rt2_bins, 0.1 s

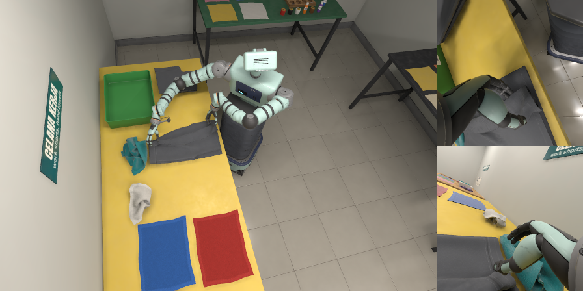R 690 -360 78, 39 37 -84, 92 -8 39, 50, tips 13 8 105, 17 71 105, 3 71 105. L 343 -130 57, 49 47 -74, 9 81 58, 50, tips 13 -8 104, 17 -71 105, 4 -71 105. Base. Camera 1275 293 1532, -47 -18 -87, -49 87 9

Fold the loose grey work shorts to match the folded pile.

0 123 127 135 122 133 128 98 128 128 128 128 128 128 128 128 128 127 126 135 120 134 131 99 128 128 128 128 128 128 128 128 128 128 128 128
